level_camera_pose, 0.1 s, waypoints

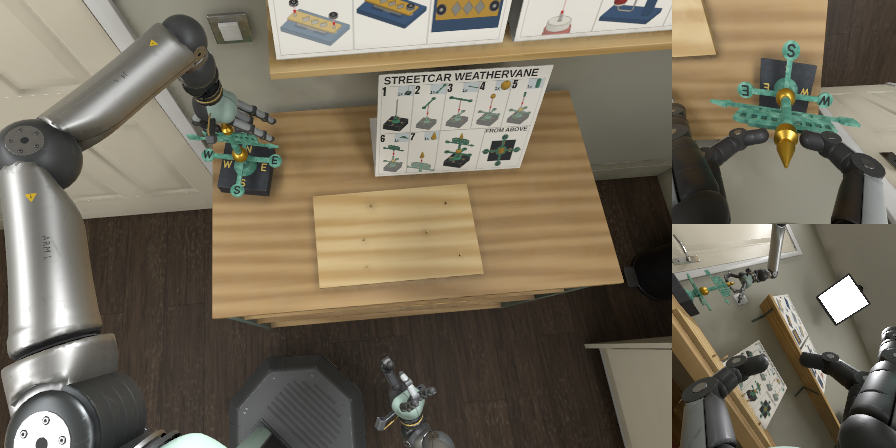R 131 1010 -44, -29 -62 73, 44 -76 -48, 32, tips 0 -26 129, 23 102 129, 0 24 131, -23 103 129. L -258 860 489, 1 100 1, -100 1 4, 31, tips 0 26 129, 23 -103 129, 0 -24 131, -23 -103 129. Base. Camera 1960, -1 96 29, 100 1 0
R533753239471438573544424452032t500500500i500500500m500500500r500500500 L435715372501600501400501504031t500500500i500500500m500500500r500500500 B500500500

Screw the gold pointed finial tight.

Rr500499501 L435715372501600500408501460032 B500501499
